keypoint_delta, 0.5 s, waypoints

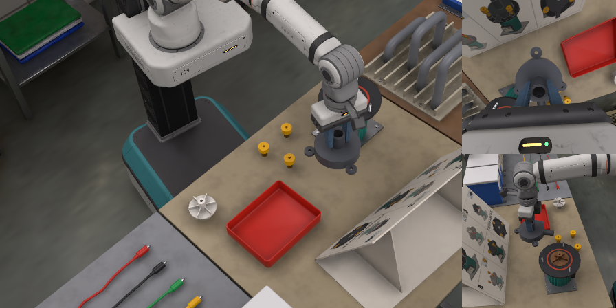R 128 1198 973, 0 100 0, -91 0 -41, 31. Camera 1368, -7 78 62, 100 9 0

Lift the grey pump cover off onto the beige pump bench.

R495615485493500489509500513
